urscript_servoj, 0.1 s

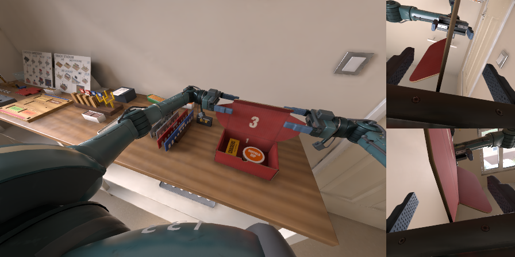R joints 72 25 -68 39 -20 79 -94, 620 -97 200, -1 100 -1, -100 -1 1, 106. L joints 68 27 -59 44 -27 78 -91, 614 105 202, 0 -100 0, 100 0 0, 106. Torso joints 398. Base. Head 27 40. Camera 105 38 476, 68 35 -64, 45 -89 0
servoj([1.2540, 0.4436, -1.1905, 0.6826, -0.3560, 1.3862, -1.6337]) # right
rq_move(9) # right
servoj([1.1845, 0.4778, -1.0374, 0.7693, -0.4751, 1.3674, -1.5875]) # left
rq_move(10) # left
set_torso([0.398])
set_base([0.000, 0.000, 0.0000])
set_head([0.4684, 0.6988])

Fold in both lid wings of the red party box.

servoj([1.2616, 0.4197, -1.1918, 0.6544, -0.3590, 1.3974, -1.6364]) # right
servoj([1.1804, 0.4779, -1.0369, 0.7866, -0.4775, 1.3436, -1.5831]) # left
